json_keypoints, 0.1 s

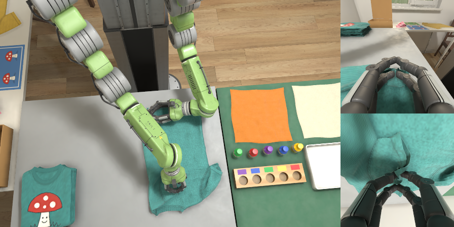R 587 104 34, 36 8 -93, -5 100 6, 0, tips 18 -3 147, 18 13 147, -18 4 148, -18 -6 148. L 264 28 51, -10 -94 -34, -99 10 0, 0, tips 18 2 147, 18 -7 149, -18 -12 146, -18 3 146. Base. Camera 651 72 1179, -32 3 -95, 10 100 0
{"right": {"points": [543.6, 94.8, 145.6, 587.2, 93.9, 33.4, 586.2, 114.3, 34.7], "thumb": [17.8, -3.4, 147.2], "index": [18.4, 13.0, 146.8], "middle": [-18.4, 3.9, 148.0], "ring": [-18.4, -6.1, 148.1]}, "left": {"points": [275.9, 140.8, 91.6, 254.5, 29.4, 51.3, 274.4, 27.3, 51.3], "thumb": [18.4, 1.7, 146.8], "index": [18.4, -6.9, 148.6], "middle": [-18.4, -12.1, 146.3], "ring": [-18.4, 3.5, 146.2]}, "base": [0.0, 0.0, 0.000]}

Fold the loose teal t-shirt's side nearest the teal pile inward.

{"right": {"points": [543.6, 94.8, 145.6, 587.2, 94.1, 33.4, 586.2, 114.0, 34.6], "thumb": [18.0, 13.6, 138.2], "index": [18.4, -11.0, 135.8], "middle": [-18.4, -22.1, 133.0], "ring": [-18.4, 19.9, 134.0]}, "left": {"points": [276.0, 143.5, 86.5, 254.6, 32.2, 45.8, 274.5, 30.1, 45.8], "thumb": [18.4, -29.9, 123.8], "index": [18.4, 40.1, 109.7], "middle": [-18.4, 31.3, 115.7], "ring": [-18.4, -36.7, 113.2]}, "base": [0.1, 0.0, 0.000]}
